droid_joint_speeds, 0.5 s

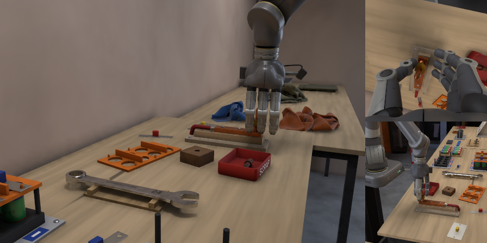R joints 50 6 36 129 -29 50 -123, 441 -135 76, 4 -13 -99, -30 94 -14, 39, tips 0 -35 177, 30 28 178, 0 27 178, -30 27 178. Torso joints 677. Camera 158 737 286, 51 -83 -23, -85 -53 1

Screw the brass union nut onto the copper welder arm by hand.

[0.09, 0.19, -0.04, -0.25, 0.13, 0.24, -0.37, 0.78, 0.000, 0.004, -0.001, 0.000, 0.000, 0.000, 0.000, 0.000, 0.000, 0.000, 0.000, 0.000, 0.000]
